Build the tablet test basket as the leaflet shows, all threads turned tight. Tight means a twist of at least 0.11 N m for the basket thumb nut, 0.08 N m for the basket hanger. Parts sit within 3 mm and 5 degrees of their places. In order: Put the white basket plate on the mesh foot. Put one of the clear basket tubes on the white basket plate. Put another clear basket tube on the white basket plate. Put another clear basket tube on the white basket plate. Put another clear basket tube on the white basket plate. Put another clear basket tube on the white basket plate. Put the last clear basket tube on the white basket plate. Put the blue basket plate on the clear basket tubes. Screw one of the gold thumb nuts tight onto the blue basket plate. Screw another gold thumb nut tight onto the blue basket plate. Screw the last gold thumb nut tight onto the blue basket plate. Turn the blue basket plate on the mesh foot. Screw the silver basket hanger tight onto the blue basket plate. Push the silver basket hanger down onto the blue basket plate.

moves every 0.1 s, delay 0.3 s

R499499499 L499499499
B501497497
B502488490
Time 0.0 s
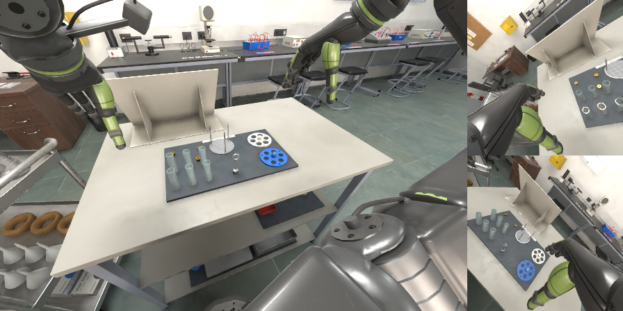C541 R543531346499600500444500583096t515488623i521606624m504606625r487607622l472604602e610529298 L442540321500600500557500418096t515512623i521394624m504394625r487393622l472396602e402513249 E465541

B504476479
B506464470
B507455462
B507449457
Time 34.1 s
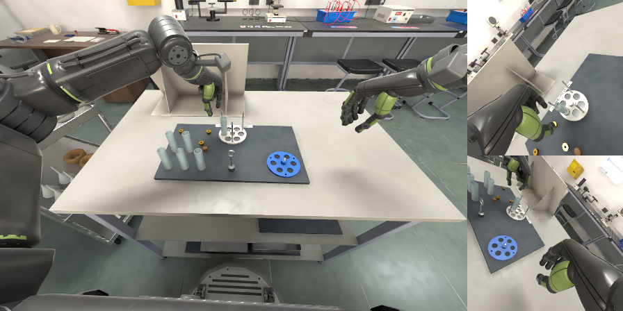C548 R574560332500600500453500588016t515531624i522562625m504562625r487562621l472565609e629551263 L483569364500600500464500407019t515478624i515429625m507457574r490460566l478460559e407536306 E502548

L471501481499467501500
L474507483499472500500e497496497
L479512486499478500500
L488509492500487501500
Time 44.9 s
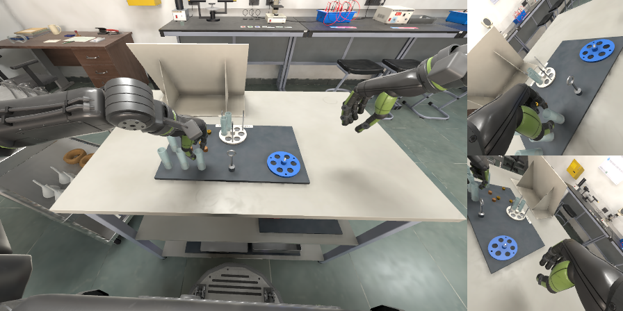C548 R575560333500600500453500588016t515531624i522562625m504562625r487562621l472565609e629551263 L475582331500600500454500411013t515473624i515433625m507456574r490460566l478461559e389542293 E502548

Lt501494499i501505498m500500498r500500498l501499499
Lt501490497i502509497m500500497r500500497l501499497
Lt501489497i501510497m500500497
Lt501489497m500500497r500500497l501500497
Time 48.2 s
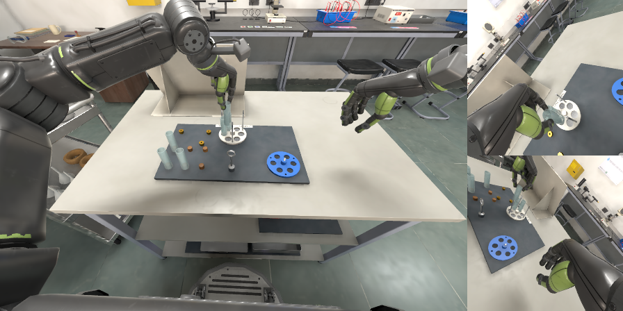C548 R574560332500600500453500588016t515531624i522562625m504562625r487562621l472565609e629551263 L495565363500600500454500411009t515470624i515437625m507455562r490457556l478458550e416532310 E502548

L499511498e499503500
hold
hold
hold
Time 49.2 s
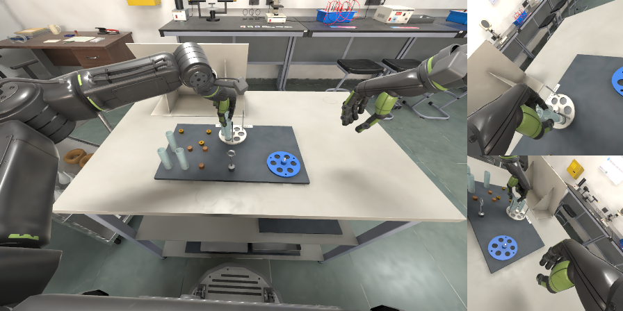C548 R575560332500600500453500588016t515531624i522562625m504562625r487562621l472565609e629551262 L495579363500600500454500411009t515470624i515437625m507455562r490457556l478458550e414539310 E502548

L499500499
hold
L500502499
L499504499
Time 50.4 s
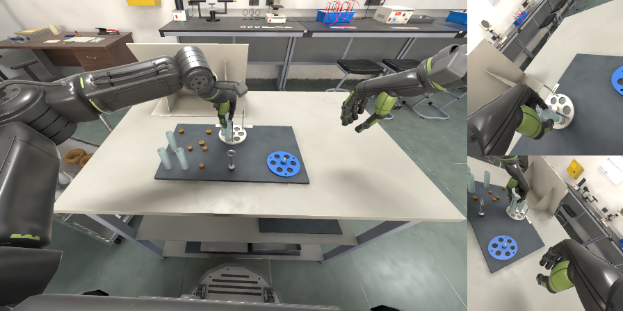C548 R575560333500600500453500588016t515531624i522562625m504562625r487562621l472565609e629551263 L495580363500600500454500411009t515471624i515437625m507455562r490457556l478458550e413540310 E502548

L499494500
L499494499
hold
hold
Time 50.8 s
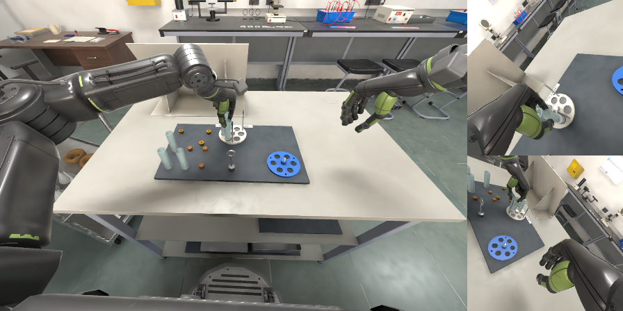C548 R575560333500600500453500588016t515531624i522562625m504562625r487562621l472565609e629551263 L495579363500600500454500411009t515471624i515437625m507455562r490457556l478458550e413540310 E502548

hold
L499502500
L500504500
L500503500
L499501499
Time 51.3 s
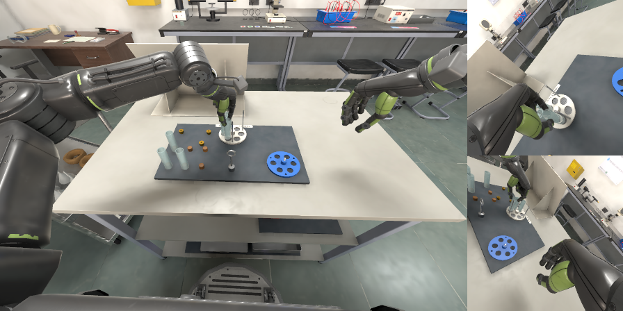C548 R575560332500600500453500588016t515531624i522562625m504562625r487562621l472565609e629551263 L495578363500600500454500411009t515471624i515437625m507455562r490457556l478458550e414539310 E502548

hold
Lt500489497
L499500499
hold
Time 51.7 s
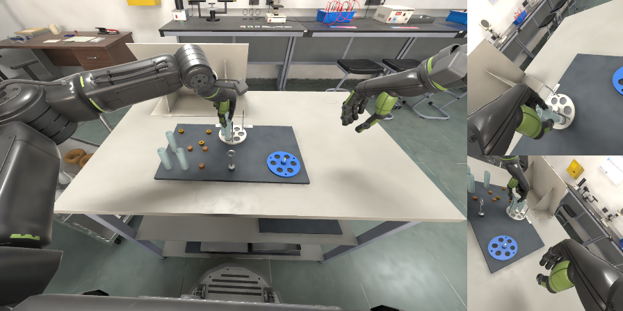C548 R575560332500600500453500588016t515531624i522562625m504562625r487562621l472565609e629551262 L495579363500600500454500411009t515471624i515437625m507455562r490457556l478458550e414540310 E502548

L499500500
L499501500
hold
L498501498
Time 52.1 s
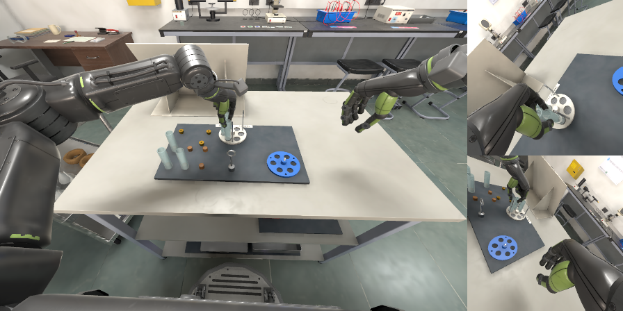C548 R575560332500600500453500588016t515531624i522562625m504562625r487562621l472565609e629551263 L495579363500600500454500411009t515470624i515437625m507455562r490457556l478458550e414540310 E502548

L498503499
L499505499
hold
hold
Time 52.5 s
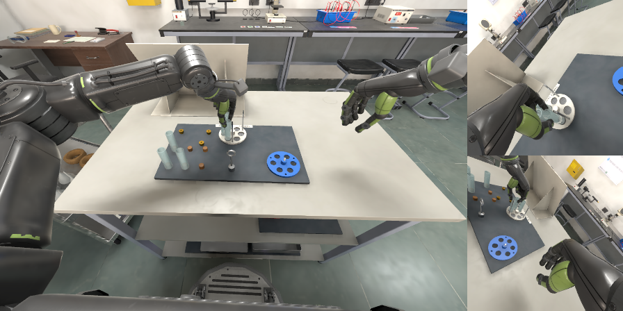C548 R575560333500600500453500588016t515531624i522562625m504562625r487562621l472565609e629551263 L495580363500600500454500411009t515470624i515437625m507455562r490457556l478458550e414540310 E502548

hold
L499501500
L499499500
L498496499
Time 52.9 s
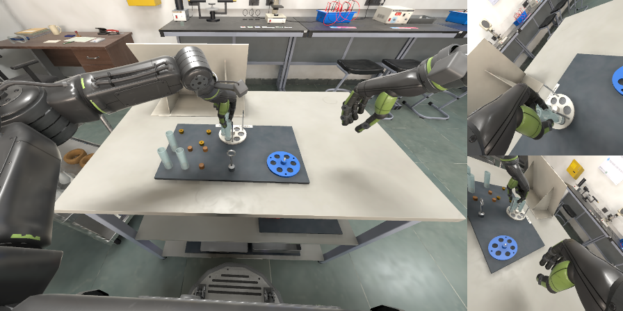C548 R575560333500600500453500588016t515531624i522562625m504562625r487562621l472565609e629551263 L495580363500600501454501411009t515470624i515437625m507455562r490457556l478458550e414541311 E502548

L498494499
hold
hold
hold
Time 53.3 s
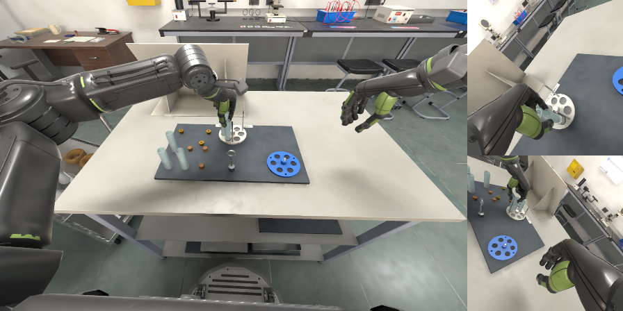C548 R575560333500600500453500588016t515531624i522562625m504562625r487562621l472565609e629551263 L495579363500600500454500411009t514470624i515437625m507455562r490457556l478458550e414540310 E502548

hold
L500500499
L500501500
L499501500
L499501499
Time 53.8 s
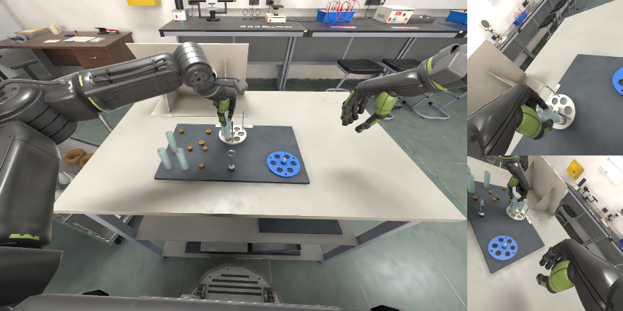C548 R575560332500600500453500588016t515531624i522562625m504562625r487562621l472565609e629551263 L495578363500600500454500411009t514470624i515437625m507455562r490457556l478458550e414540310 E502548

hold
L498500499
L499499499
L500500499
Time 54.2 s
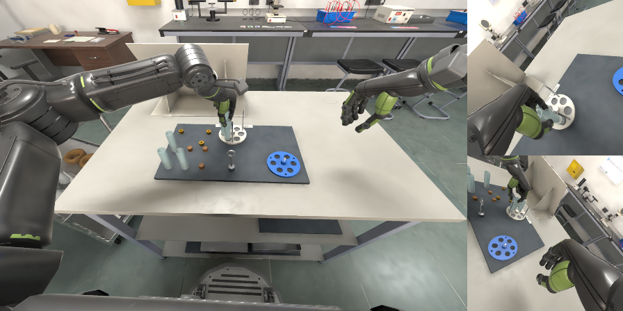C548 R575560332500600500453500588016t515531624i522562625m504562625r487562621l472565609e629551262 L495579363500600500454500411009t514470624i515437625m507455562r490457556l478458550e414540310 E502548

hold
L499500500t502489497i501509498
L498500500
L498500499
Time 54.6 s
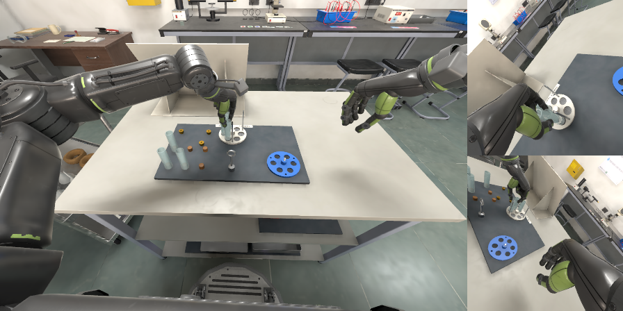C548 R575560332500600500453500588016t515531624i522562625m504562625r487562621l472565609e629551263 L495580363500600500454500411009t514470624i515437625m507455562r490457556l478458550e414540310 E502548

L498502498
L499504499
L499504499
hold
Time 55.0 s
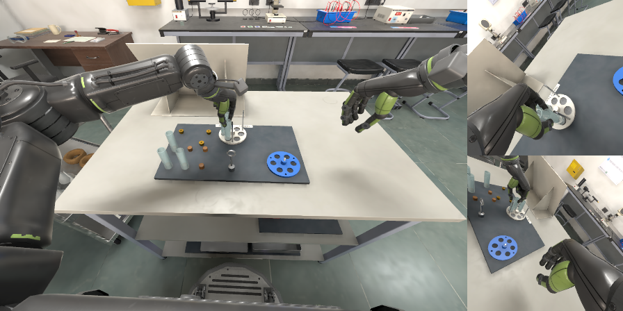C548 R575560333500600500453500588016t515531624i522562625m504562625r487562621l472565609e629551263 L495580363500600500454500411009t514470624i515436625m507455562r490457556l478458550e414541310 E502548

hold
hold
L499501499
L499498499
L499496499
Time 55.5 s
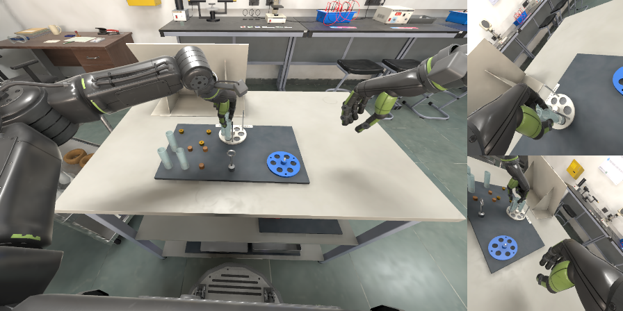C548 R575560333500600500453500588016t515531624i522562625m504562625r487562621l472565609e629551263 L495580364500600501454500411009t514470623i515436625m507455562r490457556l478458550e414541311 E502548

L499494499e500493499
L499494499e500494499
hold
hold
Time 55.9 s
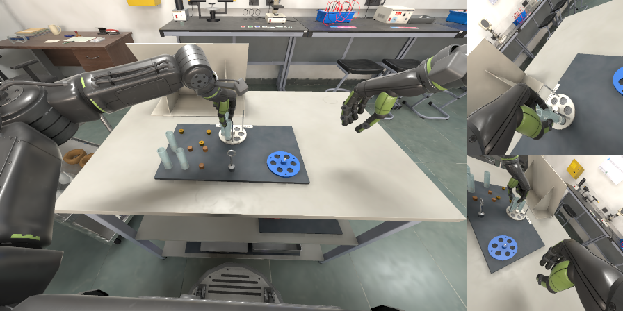C548 R575560333500600500453500588016t515531624i522562625m504562625r487562621l472565609e629551263 L495579363500600500454500411009t514470623i515436625m507455562r490457556l478458550e414541310 E502548

hold
L500501498
L501502498t503490497
L501502498
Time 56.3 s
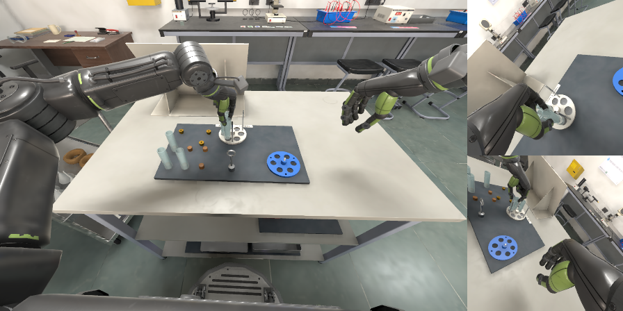C548 R575560332500600500453500588016t515531624i522562625m504562625r487562621l472565609e629551263 L495578363500600500454500411009t515470623i515436625m507455562r490457556l478458550e414539310 E502548

L500501499
L499501498
L498500498t500491498i502511497
hold
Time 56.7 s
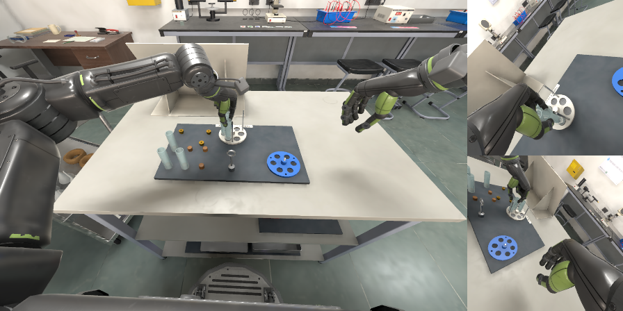C548 R575560332500600500453500588016t515531624i522562625m504562625r487562621l472565609e629551263 L495579363500600500454500411009t516470623i515436625m507455562r490457556l478458550e414539310 E502548

L500500499
L500500500
hold
L498500499
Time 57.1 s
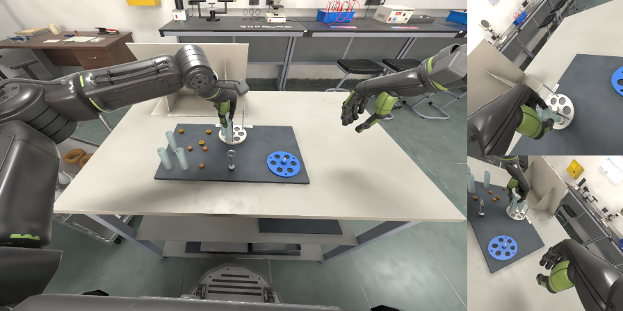C548 R575560332500600500453500588016t515531624i522562625m504562625r487562621l472565609e629551263 L495579363500600500454500411009t516470624i515436625m507455562r490457556l478458550e414540310 E502548

hold
L499502499
L499504499
L499504499
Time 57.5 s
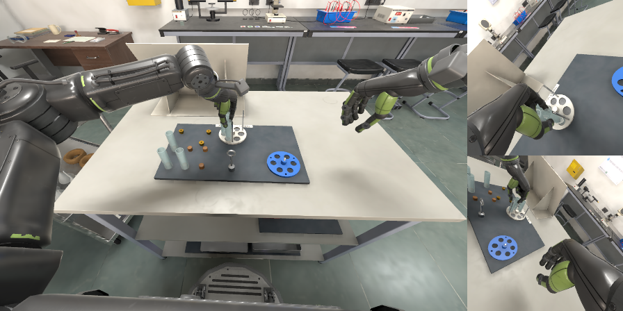C548 R575560332500600500453500588016t515531624i522562625m504562625r487562621l472565609e629551263 L495580363500600500454500411009t515470624i516436625m507455562r490457556l478458550e414540310 E502548

hold
hold
L500500499
L500498499
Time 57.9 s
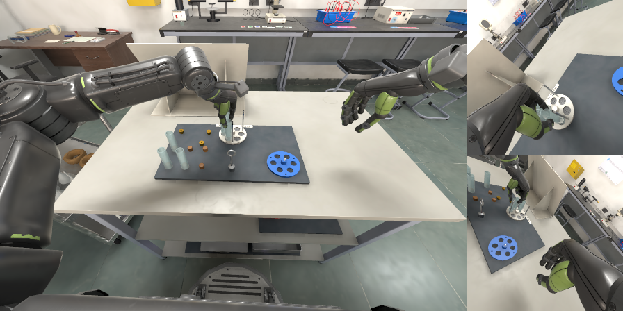C548 R575560333500600500453500588016t515531624i522562625m504562625r487562621l472565609e629551263 L495580363500600501454500411009t515470624i516437625m507455562r490457556l478458550e414540311 E502548

L499496499
L499494499
L499494499
hold
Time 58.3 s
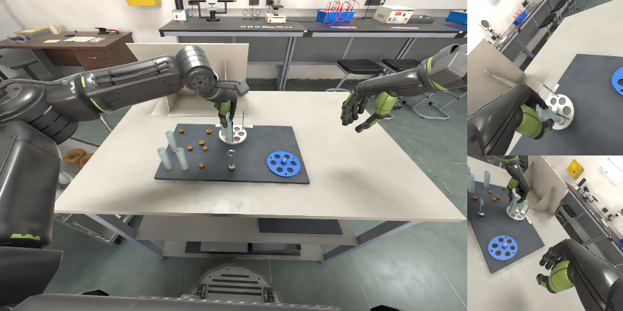C548 R575560333500600500453500588016t515531624i522562625m504562625r487562621l472565609e629551263 L495580363500600500454500411009t515470624i516437625m507455562r490457556l478458550e414540311 E502548

hold
hold
L499500500
L499501501
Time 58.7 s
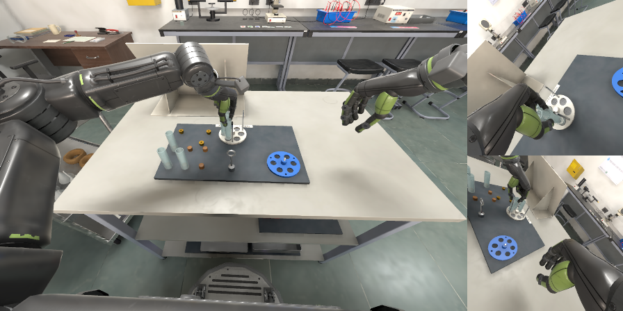C548 R575560332500600500453500588016t515531624i522562625m504562625r487562621l472565609e629551263 L495578363500600500454500411009t515470624i516437625m507455562r490457556l478458550e414539310 E502548

L499502501
L499502500
hold
L498499498
L499499498
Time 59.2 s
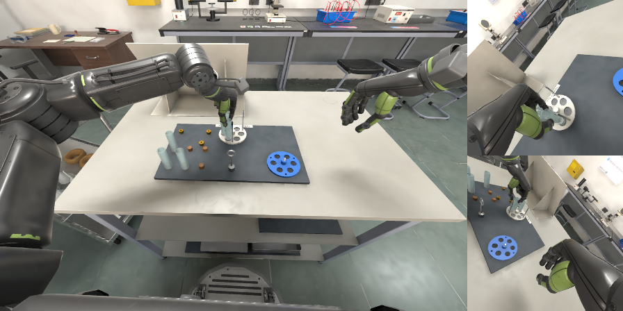C548 R575560332500600500453500588016t515531624i522562625m504562625r487562621l472565609e629551263 L495579364500600500454500411009t515470624i516437625m507455562r490457556l478458550e414540310 E502548

hold
L500500500
L499500501
L498499500
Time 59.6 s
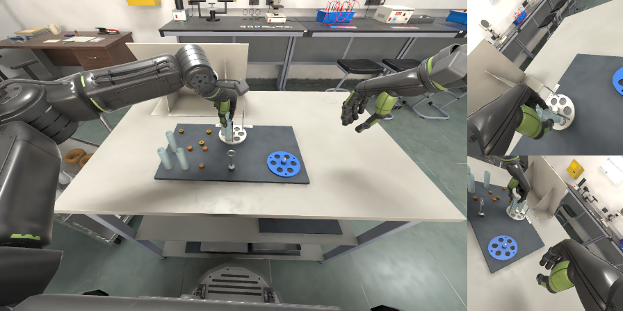C548 R575560332500600500453500588016t515531624i522562625m504562625r487562621l472565609e629551263 L495579363500600500454500411009t515470624i516437625m507455562r490457556l478458550e414540310 E502548

L498499498
L499501498
L499503499
hold
